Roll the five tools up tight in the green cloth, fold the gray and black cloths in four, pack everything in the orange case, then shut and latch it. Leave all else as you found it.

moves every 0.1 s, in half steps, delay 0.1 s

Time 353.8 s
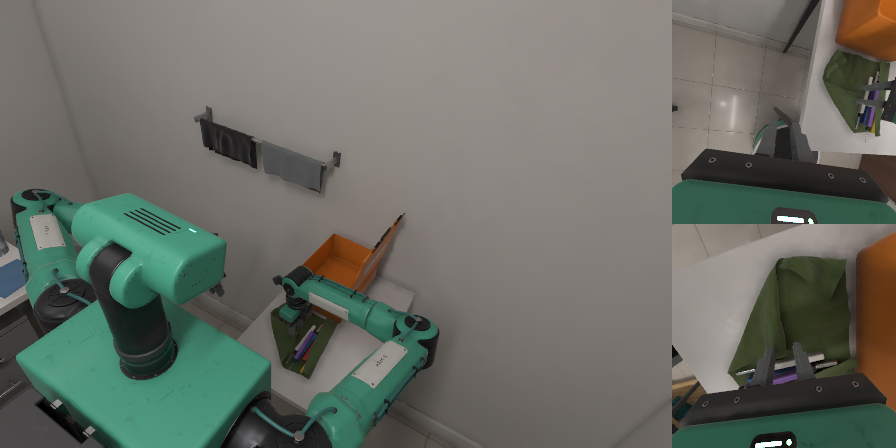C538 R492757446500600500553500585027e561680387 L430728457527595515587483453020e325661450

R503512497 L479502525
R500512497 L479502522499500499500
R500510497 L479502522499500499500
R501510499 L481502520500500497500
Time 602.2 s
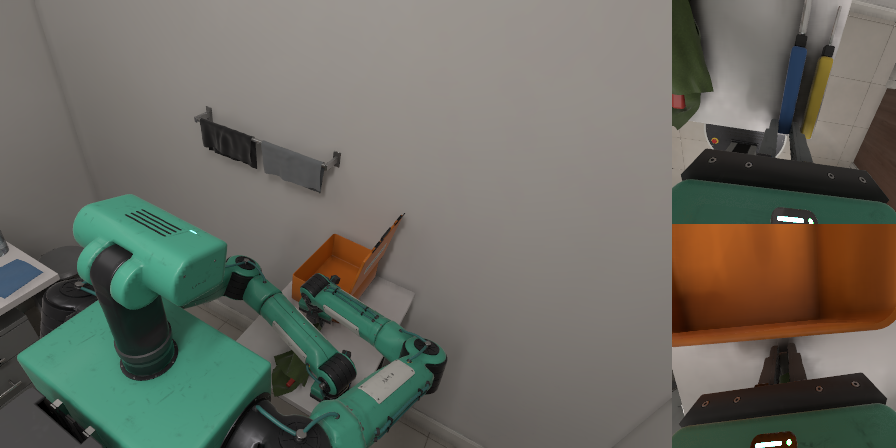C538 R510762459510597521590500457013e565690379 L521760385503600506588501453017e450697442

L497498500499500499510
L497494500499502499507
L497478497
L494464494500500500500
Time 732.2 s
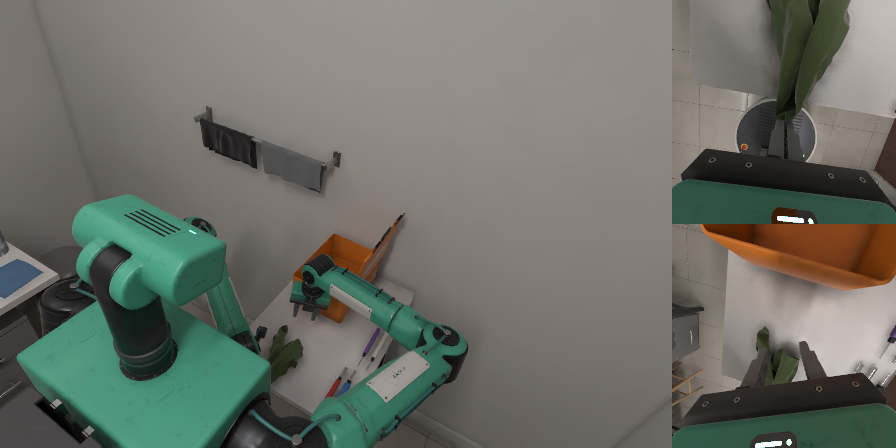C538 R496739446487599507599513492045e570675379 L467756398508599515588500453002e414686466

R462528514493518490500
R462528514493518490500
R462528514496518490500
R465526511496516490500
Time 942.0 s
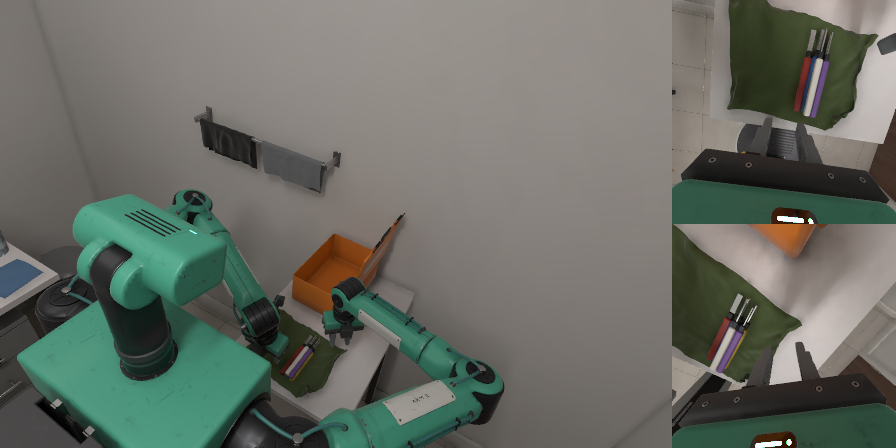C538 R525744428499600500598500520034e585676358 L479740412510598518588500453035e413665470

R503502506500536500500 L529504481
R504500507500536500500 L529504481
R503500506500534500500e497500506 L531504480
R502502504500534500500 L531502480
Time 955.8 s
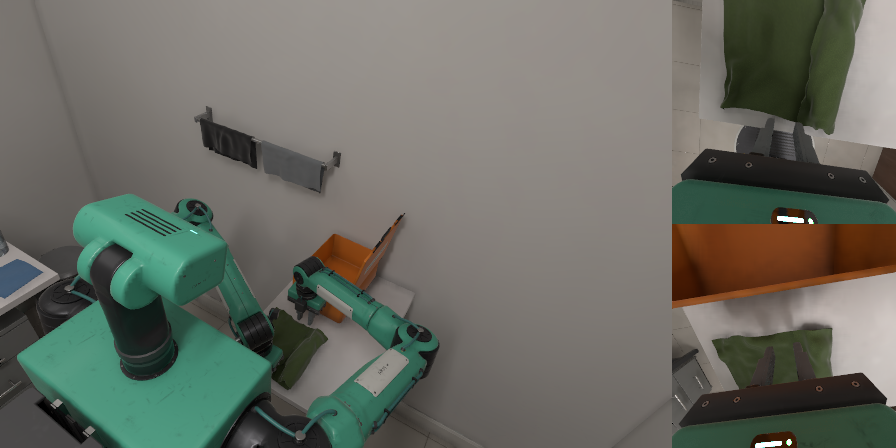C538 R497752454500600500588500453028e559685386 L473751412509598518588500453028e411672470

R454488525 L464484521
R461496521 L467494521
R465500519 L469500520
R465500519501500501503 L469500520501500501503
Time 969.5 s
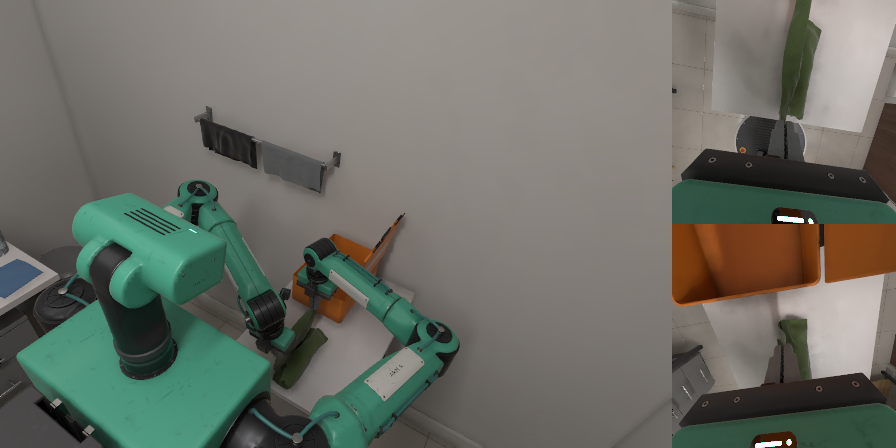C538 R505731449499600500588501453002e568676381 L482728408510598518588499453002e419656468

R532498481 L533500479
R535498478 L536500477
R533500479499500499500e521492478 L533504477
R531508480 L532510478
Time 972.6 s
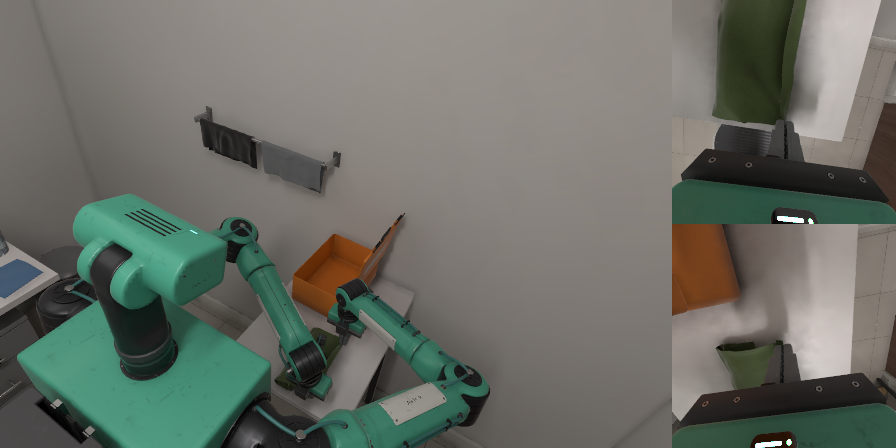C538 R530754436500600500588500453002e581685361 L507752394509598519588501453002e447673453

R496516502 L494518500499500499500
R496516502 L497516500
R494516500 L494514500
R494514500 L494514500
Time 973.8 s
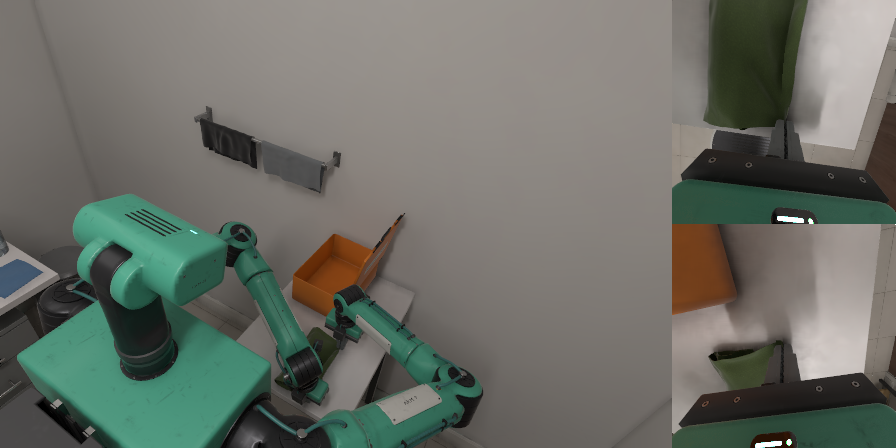C538 R528761437500600500588500453002e579689362 L506760395510598518588500453002e445677453

R500498497500500500504 L500498497500500500505
hold
R501498499500500500506 L501498499500500500505
L501498499
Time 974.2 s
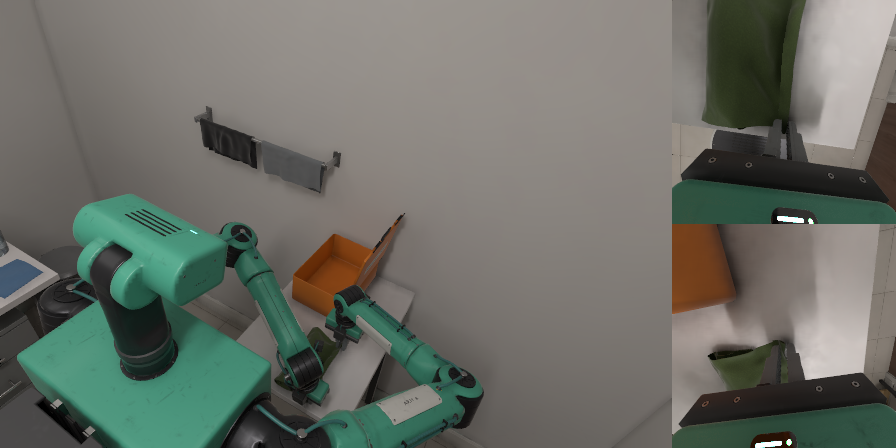C538 R528761437500600500588500453014e579689361 L506760395510598518588500453014e446677453

R501498496501500499500 L503498497
R506496494 L506496497
R510494493500500500504 L510494493500500500504
R511494491 L511494491
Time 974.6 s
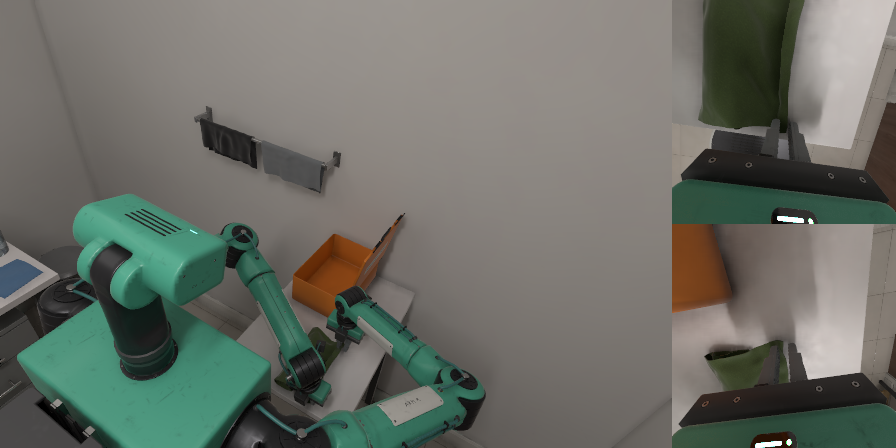C538 R530761436500600501588500453018e580688360 L507759394509598518588500453018e447677452

R511492491500500500506 L511492491
R507476493 L507476493
R503462494500500500506 L504460496501500499504
R501456496 L503452497
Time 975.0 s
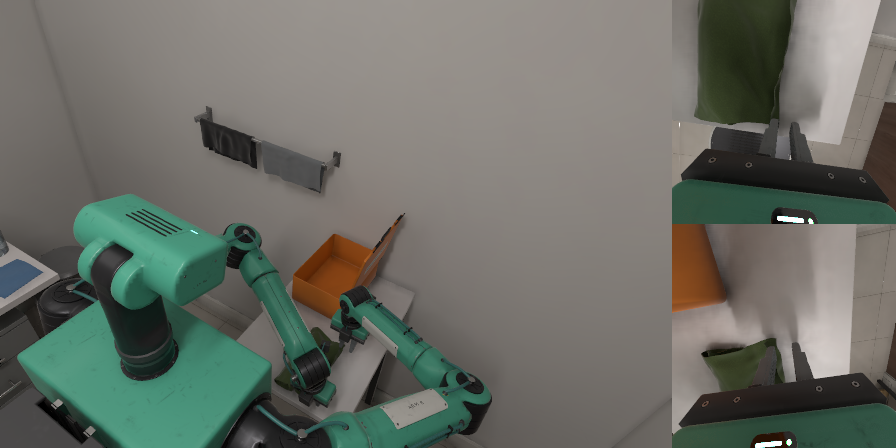C538 R532758435500600500588500453030e582687358 L510756392509598518588500453022e449676451

R500456494499500499507e507474501 L500452497500500500503
R491462495 L478456506
R480468498500500500507 L455460515500500500503
R473472499 L444462518
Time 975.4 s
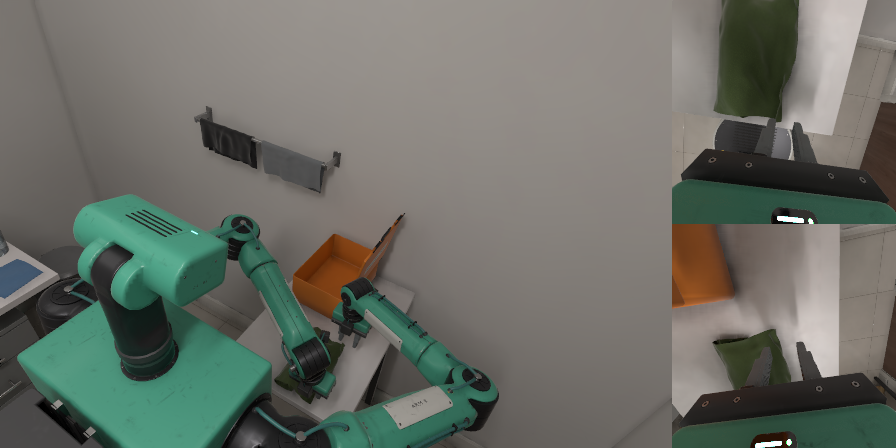C538 R532749434500600500588500453044e583682358 L507746393510598518588500453028e448670453

R474472498501500499506 L442462520
R477472498 L445462520
R474474495500500500506 L445464520
R464482491 L440474523
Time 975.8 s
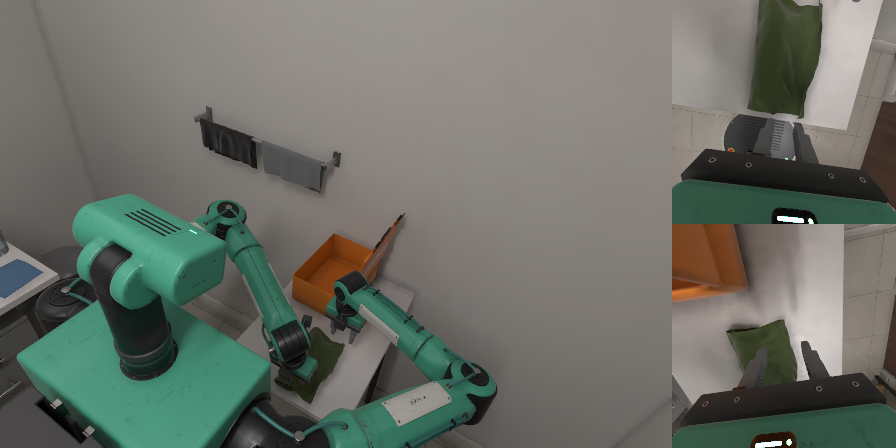C538 R527743433500600501588500453056e583680360 L495738398510598518588500453028e439664459

R454488484500500500506 L433488524500498500503
R450492483 L428494526
R449492481499500499506 L430494524
R450492480 L430494524
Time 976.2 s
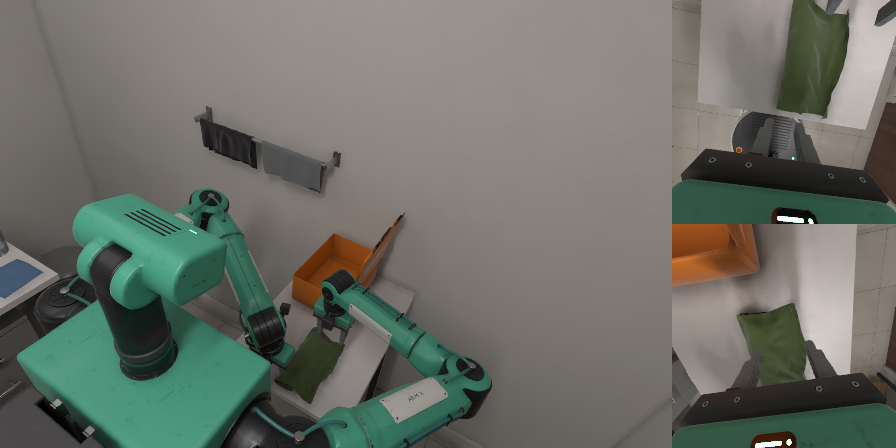C538 R517741430500600501588500453068e581680363 L481735403510598518589499453031e426660466

R450492480500500500506 L430496524
R450492480e486500520 L431494526
R451492481499500501506e484500523 L431494526
R451492481e484502523 L430494524
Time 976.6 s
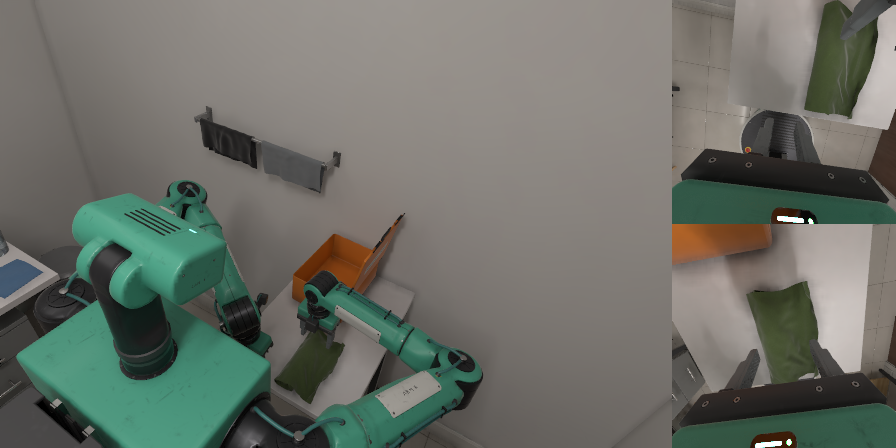C538 R506739426501600500588500453080e578681367 L466734409510598518588499453031e410659471

R454494481 L437494523
R473494488 L461496512
R491498495
L501500499500500503500
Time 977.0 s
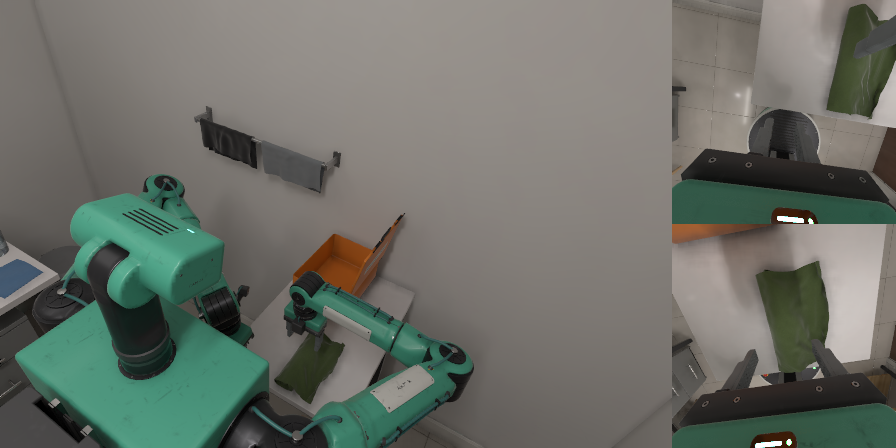C538 R499738424500600500588500453080e575681371 L455733413511598518588499453031e395657473

hold
R499498499 L500498497500500500500
hold
R500498497 L499498499
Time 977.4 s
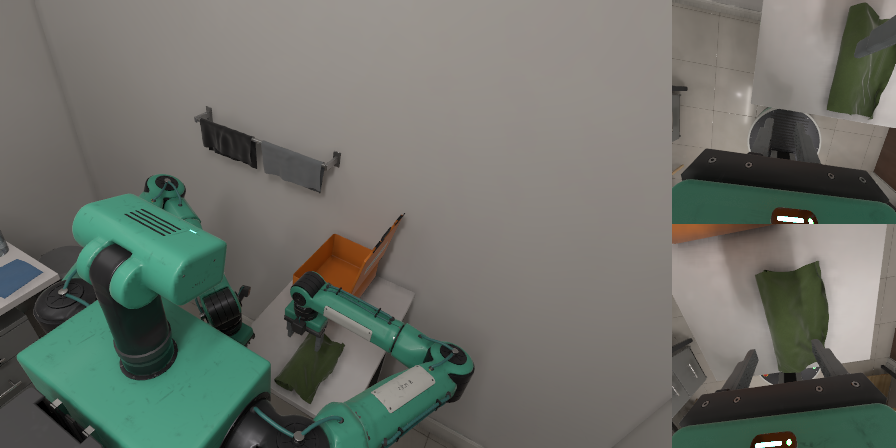C538 R499739424500600500588500453080e575682371 L455733413510598518588500453031e395657473

R503498497 B500502500
R504498496 B500503500
R506498494 B500504499
R508498494 B500505499
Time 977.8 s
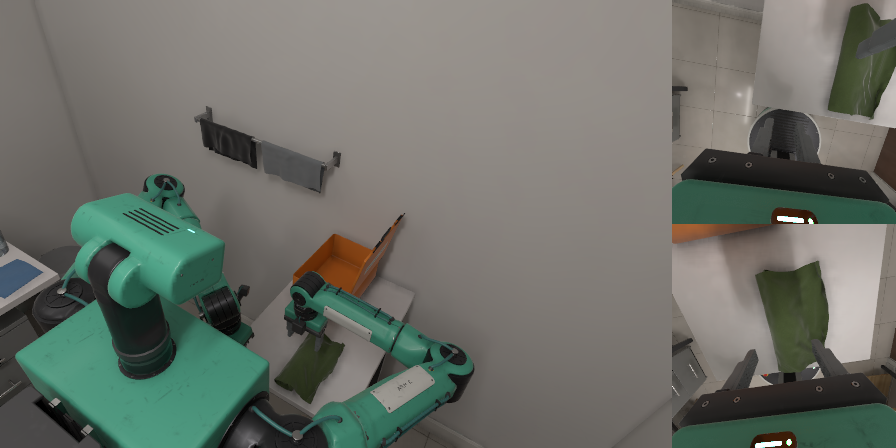C538 R499739423500600500588500453080e575682371 L454733413510598518588500453031e394657473

R510498493 B500507500
R511498491 B500508500
R513500490 B500509499
R515500490 B500509499
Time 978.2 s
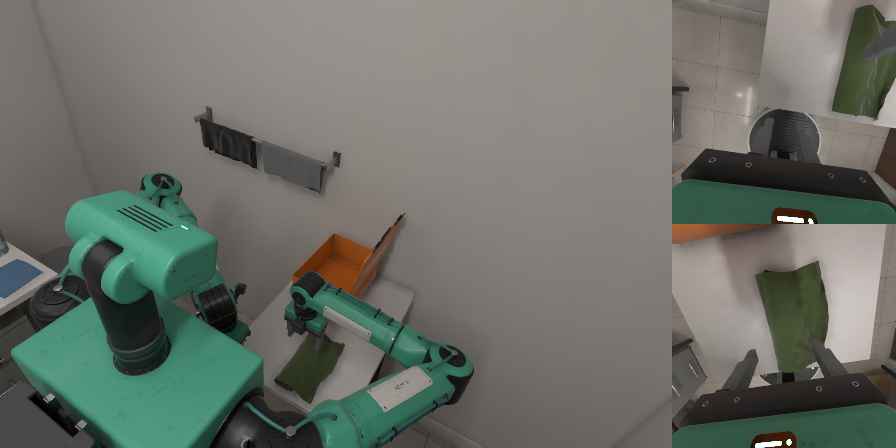C538 R499738424500600500588500453080e574681370 L452733415510598518588500453031e392657475

R517498488501498499500 B500510499
R517498488 B500512499
R520498488500500500500 B500513499
R520498488 B500513499
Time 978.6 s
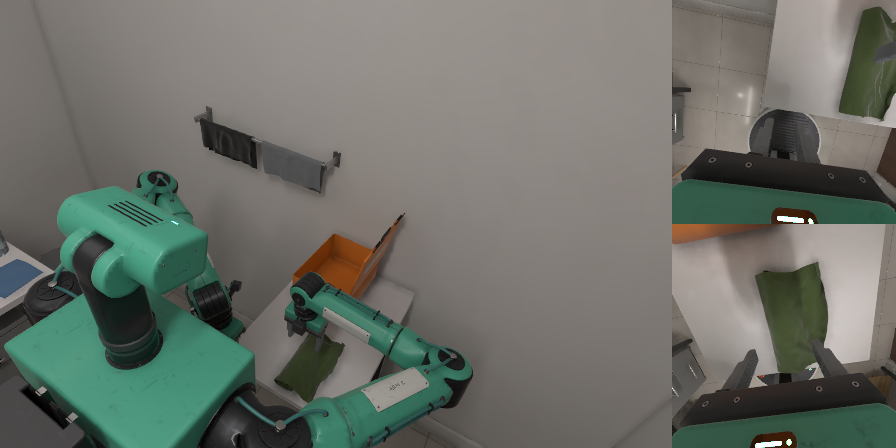C538 R499739423500600501588500453080e573681368 L448733417510598518588500453031e388657477

R522498485 B500513499
R524500484 B500514499
R524500484 B500515499
R524498484 B500516499
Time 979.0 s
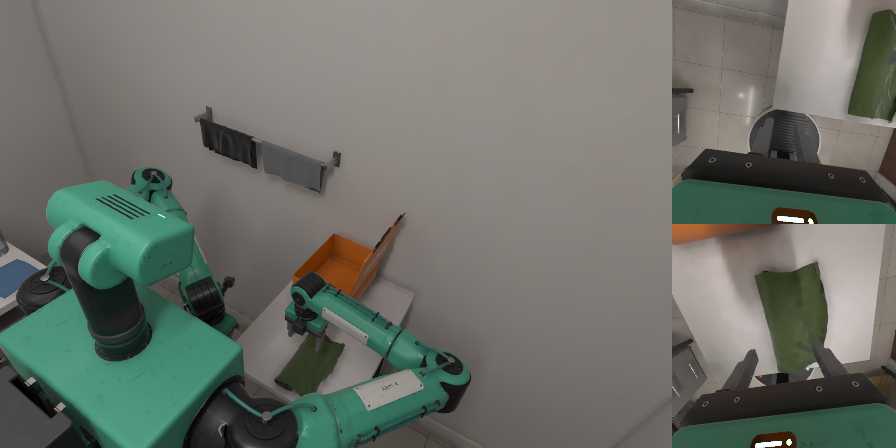C538 R499739423500600500588500453080e571681365 L443733420510598518588500453031e384657480

R524498484500498500500 B500516499
R524498484 B500516498
R527498484 B500517498
R527498484e514488474 B500517499
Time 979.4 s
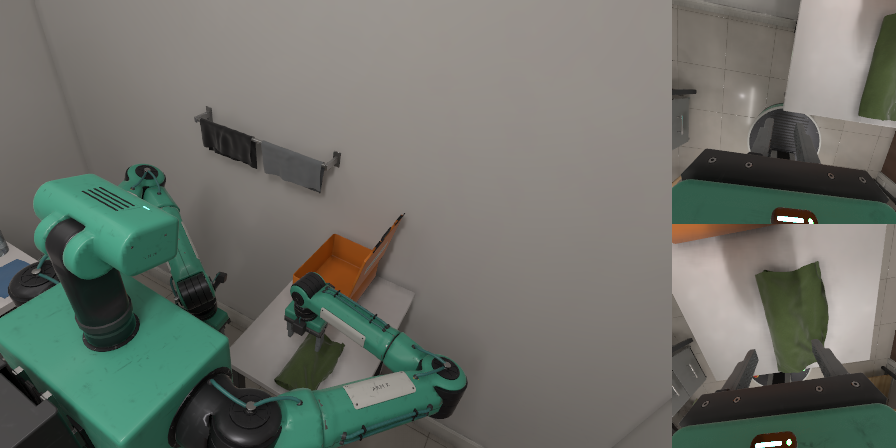C538 R499739423500600500588500453080e568680361 L437733423510598518588500452031e378657484

R527498484 B500517499
R527498484 B500517499
R527498484 B500517498
R527498484 B500516498
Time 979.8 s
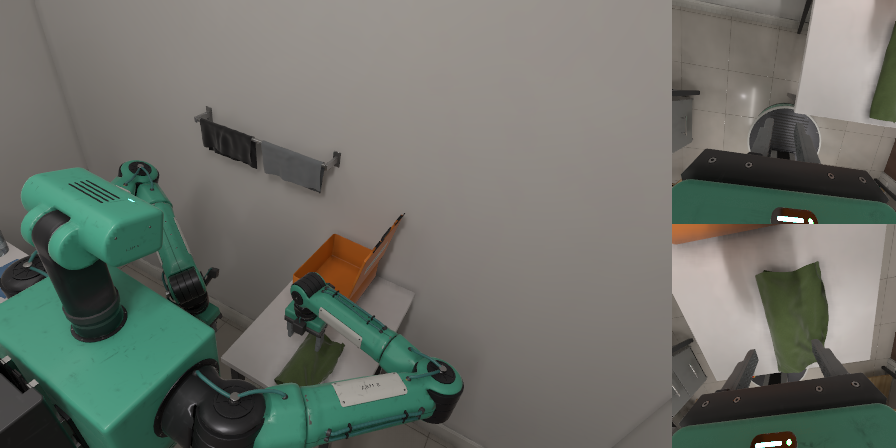C538 R499739423500600500588500453080e565678358 L431733427510598518588500452031e372657488

R525500485 B500516499
R524500484 B500516499
R522498485500498500500 B500515499
R522498485 B500515499
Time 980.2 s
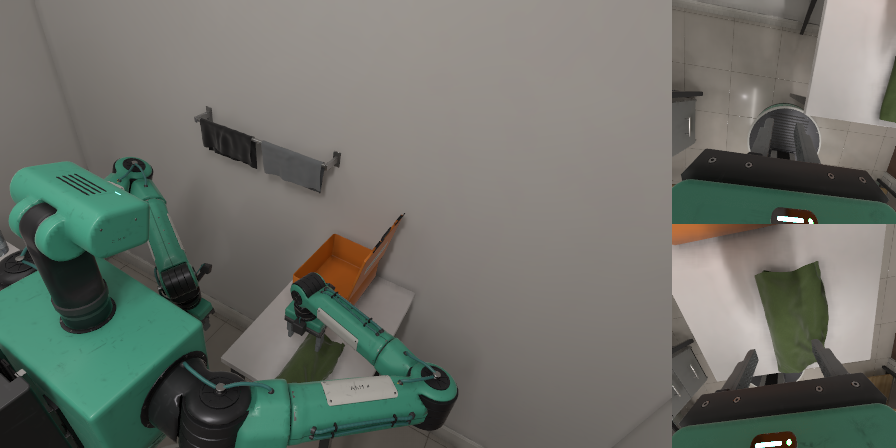C538 R499739423500600500588500453080e561677354 L425733431510598518587500451031e366657491

R522498485 B500514499
R521498487 B500513499
R520498488 B500513499
R518500487 B500512499
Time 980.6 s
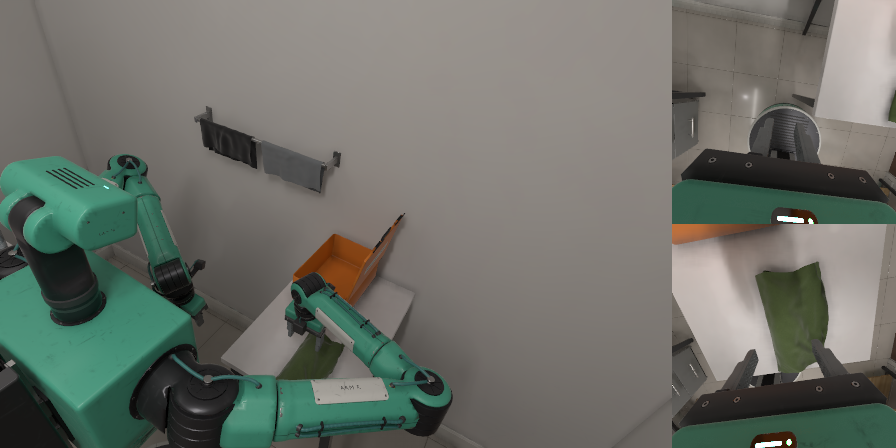C538 R499739423500600500588501453080e557676351 L420733434510598518587500451031e361657495

R517498488 B500511499
R515498490 B500510499
R513498490 B500509499
R511498491 B500508499
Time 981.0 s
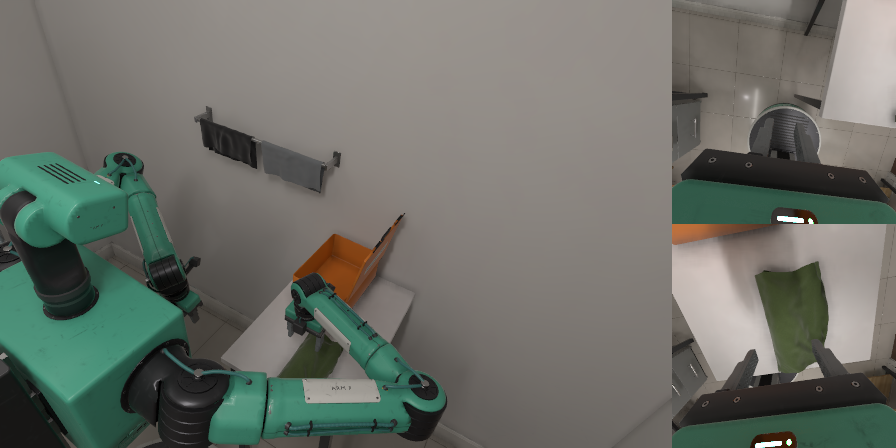C538 R499739423500600500588501453080e554676348 L416733436510598518587500451031e358657497

R510498493 B500507499
R508498494 B500506500
R507498496 B500505500
R504498496 B500504500
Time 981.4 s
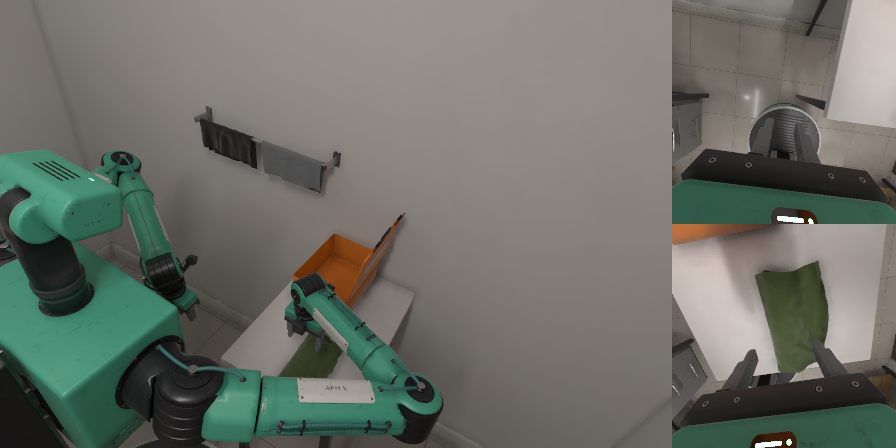C538 R499739423500600500588501453080e551675347 L414733437510598518587500451031e355657499

R501498496
R500498497
R501500499499498499500 B500501499
B501502499
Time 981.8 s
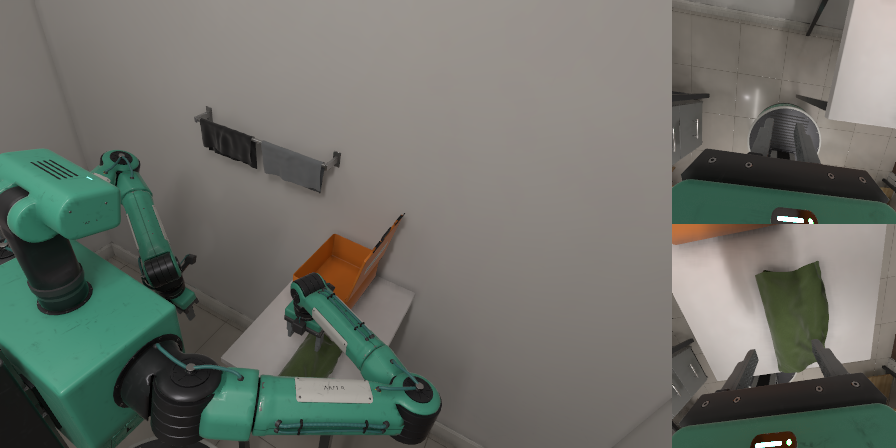C538 R499739423500600500588500453080e551675346 L413733438510598518587500451031e354657500

R499498499 B501502499
R498496496 B501503499
R501498493 B501504499
R504498493 B502505498
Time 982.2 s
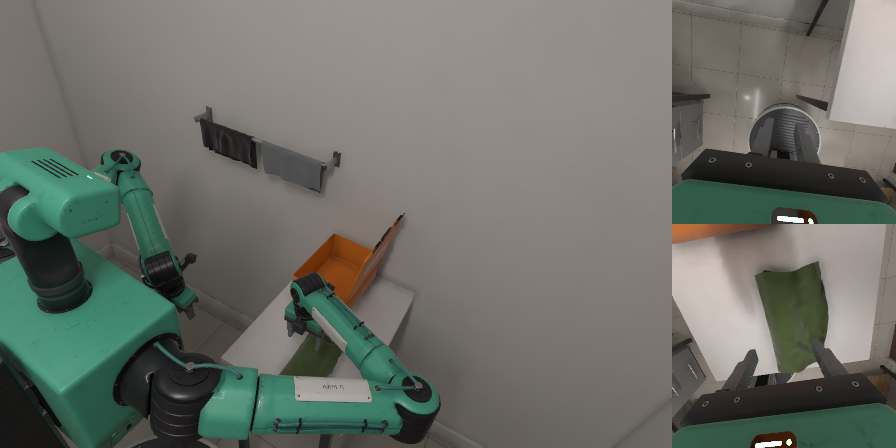C538 R499739423500600500588500453080e550675347 L413733439510598518587500450031e354657501

R504498493501498499500 B502506498
R504498493e503490491 B503507498
R505498491 B503508497
R507498490 B503509496
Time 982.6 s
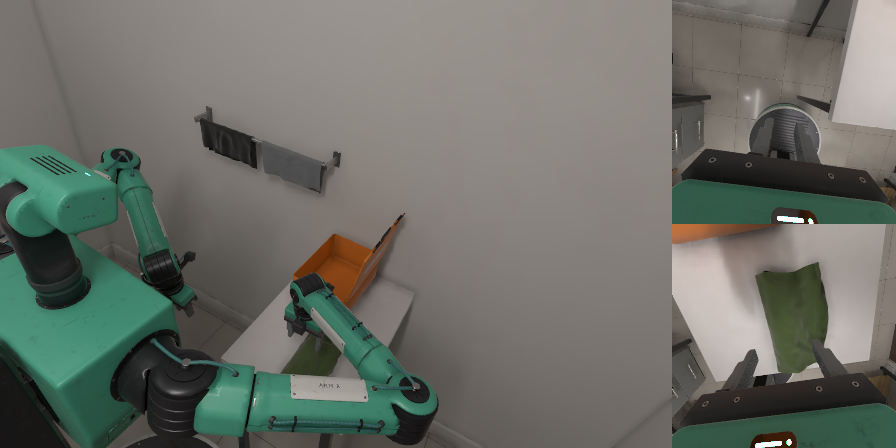C538 R499738423501600500588500453080e548674346 L411733441510598518587500450031e353657503

R507498490500498500500 B503510496
R508498489 B504511497
R508498489500498500500 B504512496
R510498487 B504512495
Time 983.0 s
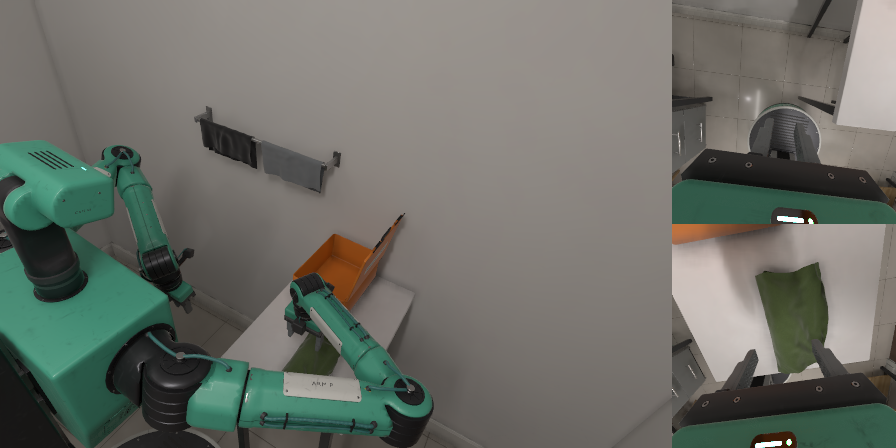C538 R499739424501600500588500453080e546673344 L409733444511598518586500449031e352657507

R510498484500498500500 B504512495
R510498484 B505513496
R511498486500498500500 B505514495
R511498486 B505515495
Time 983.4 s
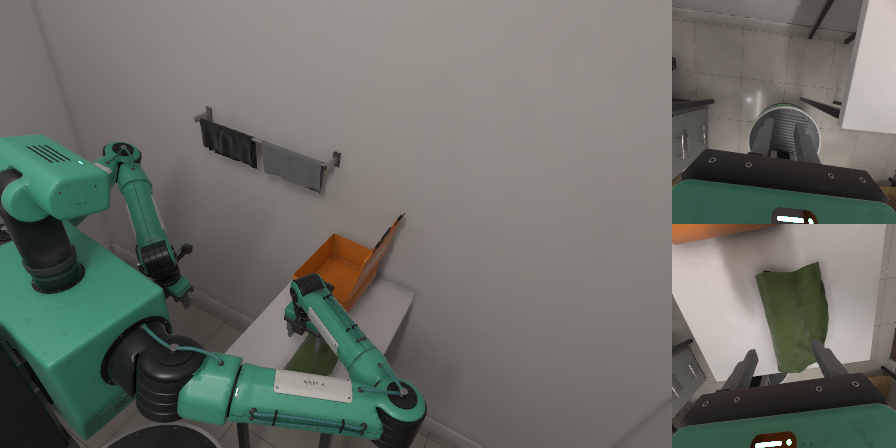C538 R499739423500600501588500453080e542672342 L407733449511598518585500448031e350657512

R512498484500498500500 B505515495
R512498484500496500500 B505515495
R512498484 B505515494
R514498483500498500500 B505516494
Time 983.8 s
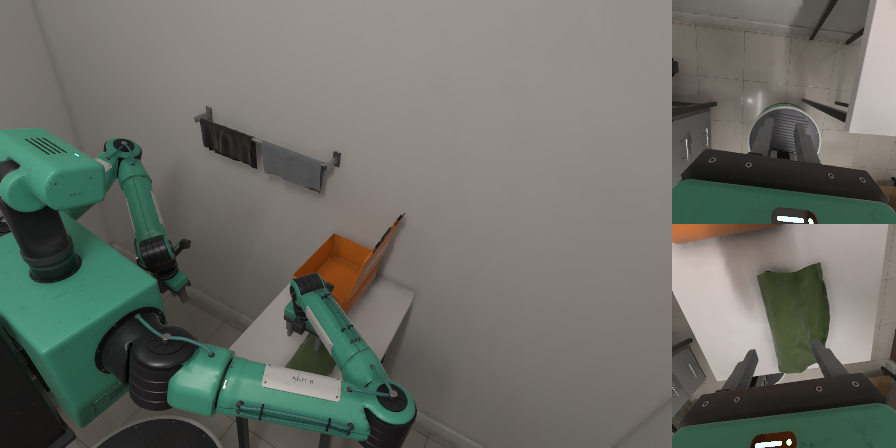C538 R499739424500600501589500454080e537671340 L404733454511598517584500446031e348657518

R514498483 B506516494
R512498484500498500500 B506516494
R512498484 B506516494
R514498483499498499500 B505516495
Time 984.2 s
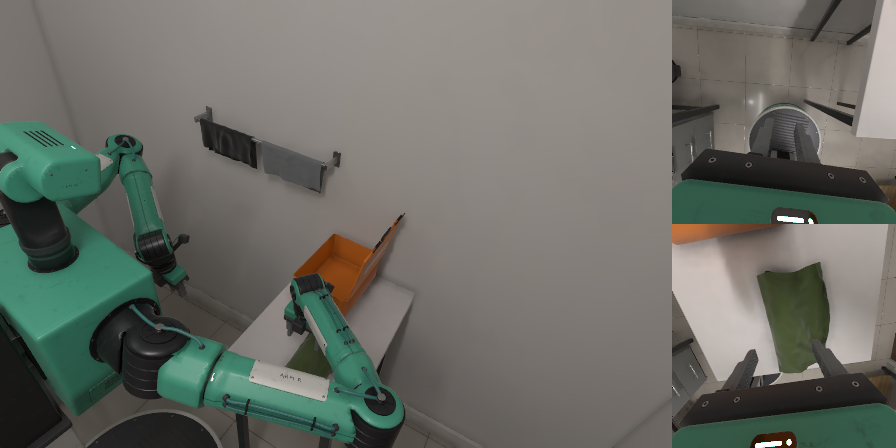C538 R499739424500600501588501453080e531671338 L401733459511598517583500445031e347657524

R514498483499496499500 B505515495
R512498484 B505515494
R512498484500498500500 B505515494
R512498484 B505515495
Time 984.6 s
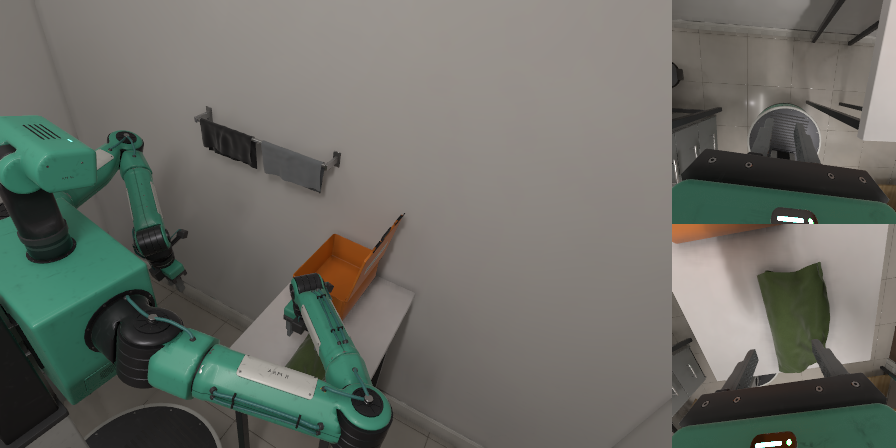C538 R498739424500600500589500453080e525670336 L398733464512598517582500443031e345657531

R512498484500498500500 B505515495
R512498484 B505514495
R511498486501498499500 B505513495
R510498487 B505513495
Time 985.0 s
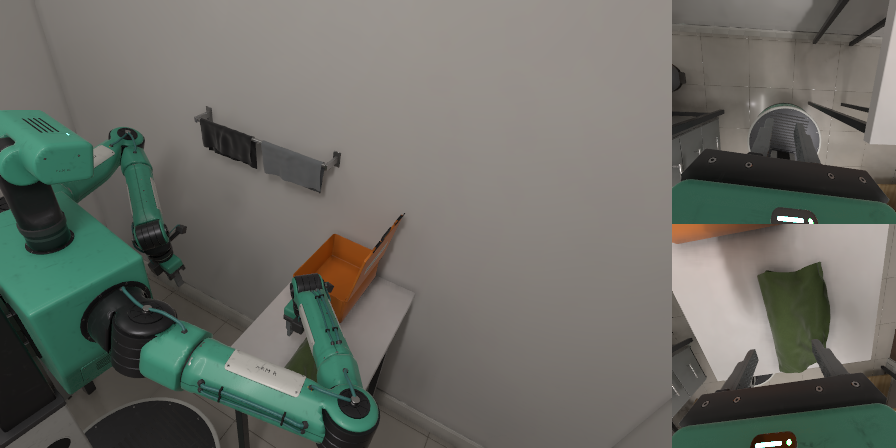C538 R498738424500600500588500453080e519669335 L395733470512598517581500442031e343657537

R510498487500498500500 B504513495
R508498489 B504512496
R507498487500498500500 B504511497
R508498489 B504510497
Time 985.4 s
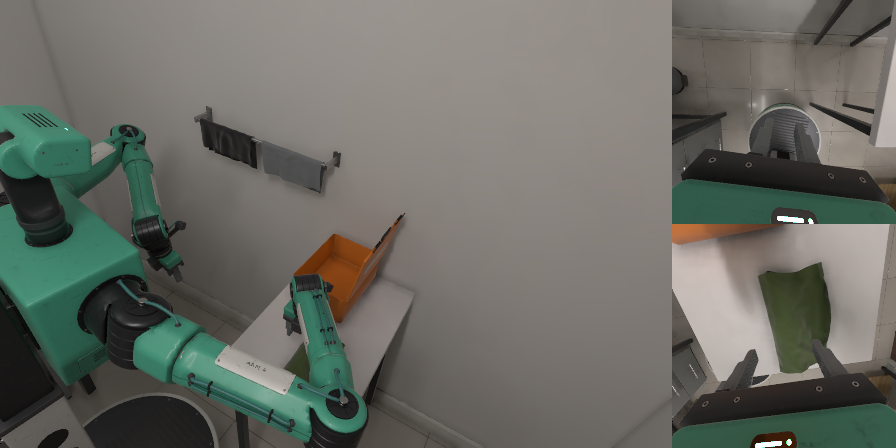C538 R498738424500600501588500453080e514668334 L393733474512598517581500441031e342657542

R507498490 B503509496
R505498491499498499500 B503508496
R505498491 B502508497
R504498493 B502507498
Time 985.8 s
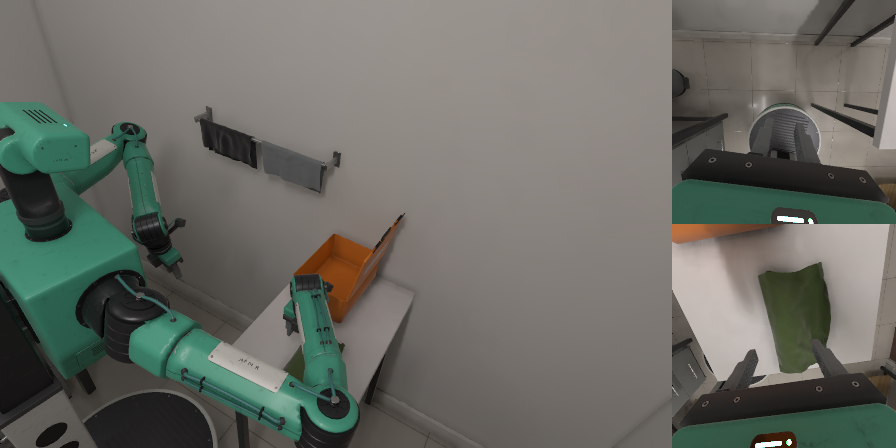C538 R498739424500600500589500454080e510667334 L392733477512598517580500440031e342657546

R500498494 B502505498
R501498496 B502504499
R504498496500498500500 B501504499
R500498497
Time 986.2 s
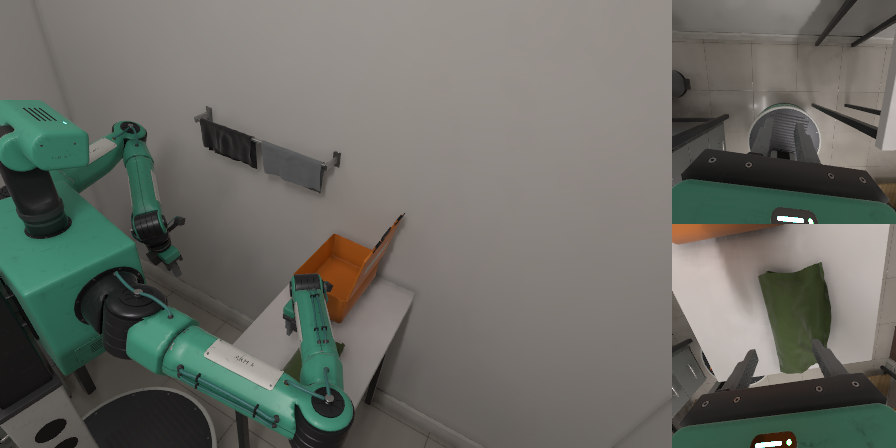C538 R498739425500600500588500453080e508667334 L391733479512598517580500440031e341657548

R497498497 B501501499
hold
hold
hold
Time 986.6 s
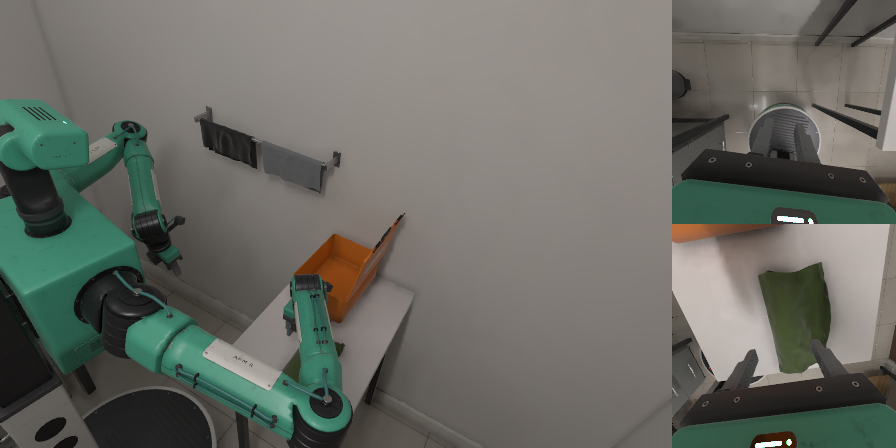C538 R498739424500600500589500454080e507667333 L391733479512598516580500439031e341657549

hold
R496514496500502500500
R494532494500502500496
R494540494500502500500
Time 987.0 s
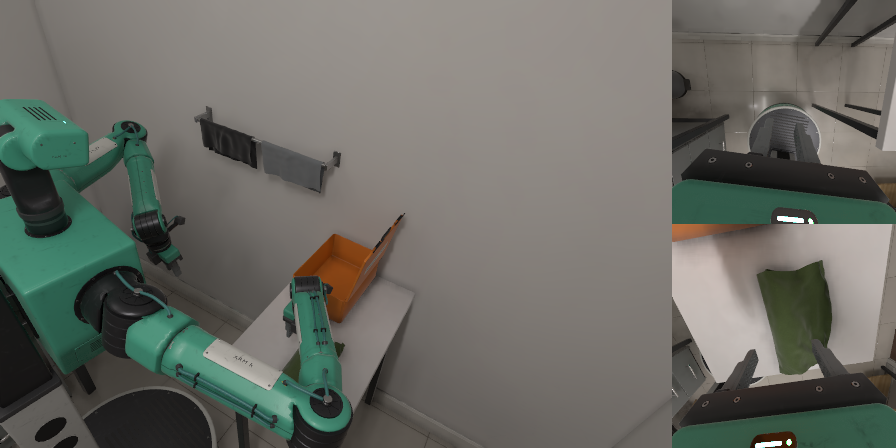C538 R498741424500600500588500453080e507667333 L391733479512598516580500439031e341657549

R494538494500504500496
R497536494
R496536493500502500500
R496532496501502499500
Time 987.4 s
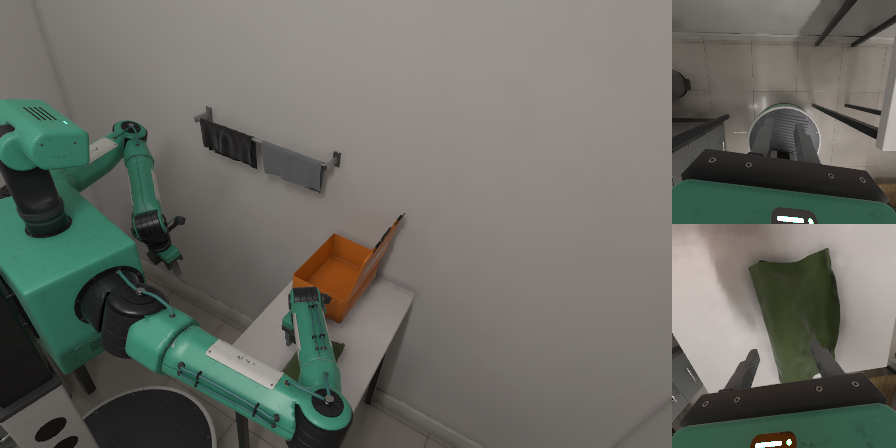C538 R497750423500600500587500451075e507669334 L391733479512598516580500439031e341657549

R497526497
R497522500
R497522500500500500497
R497524500
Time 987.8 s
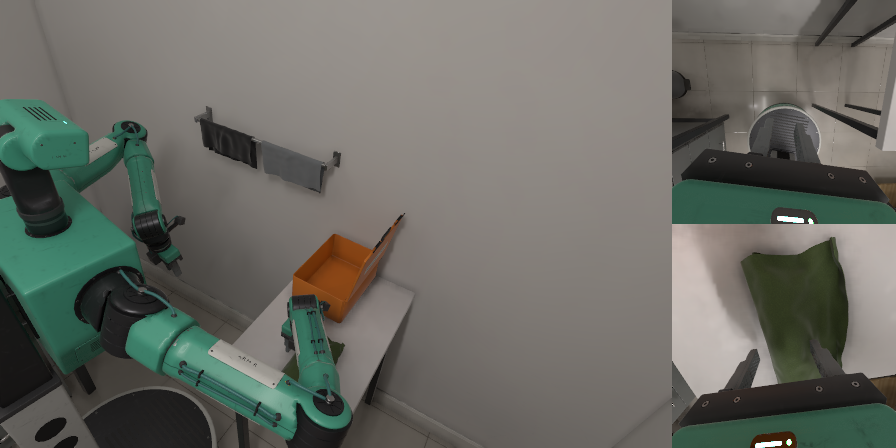C538 R497757422500600500587500451075e507671335 L391733479512598516580500439031e341657549

R497522500
R496512499
hold
hold
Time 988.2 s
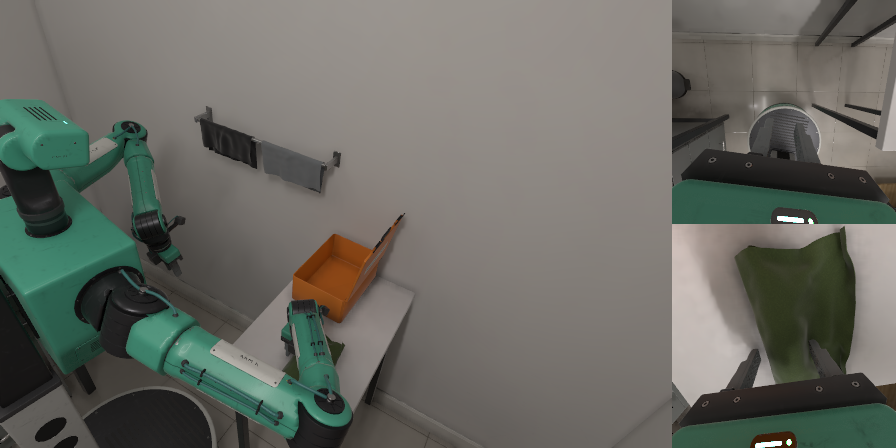C538 R497761422500600500587500451072e508673336 L391733479512598516580500440031e341657549

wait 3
R500500500
R500502500
R497504500
R497504500
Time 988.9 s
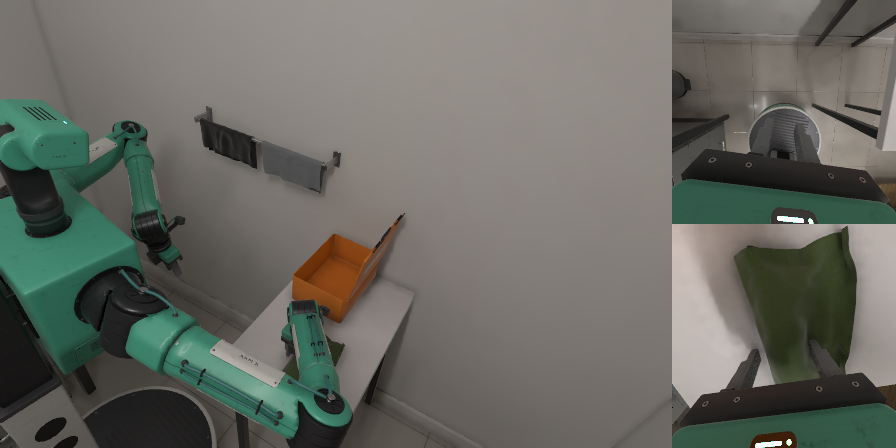C538 R497761422500600500587500451072e508673336 L391733479512598516580500439031e341657549

R500506500
R500506500
hold
R497500500
